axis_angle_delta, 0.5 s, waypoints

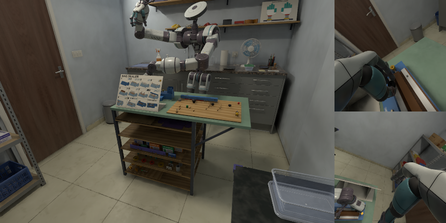R 650 -221 1495, 0 0 -100, 100 0 0, 119, tips 21 -14 152, 30 130 154, 6 130 155. L 700 -170 919, 0 2 -100, -27 96 2, 18, tips 21 -39 153, 34 -77 155, 9 -77 154. Base. Camera 1834 1043 1395, -70 -58 -41, -63 78 -4

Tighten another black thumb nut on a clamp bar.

right position: 0.0 0.0 -0.1; thumb: 0.0 0.0 0.0
left position: 0.0 -0.1 0.1; rotation: 0.00 -0.02 1.00 43.0; gripper: 2.4; thumb: 0.1 0.3 0.0; index: 0.0 -0.4 0.0; middle: 0.0 -0.3 0.0
base: 0.0 0.0 0.0
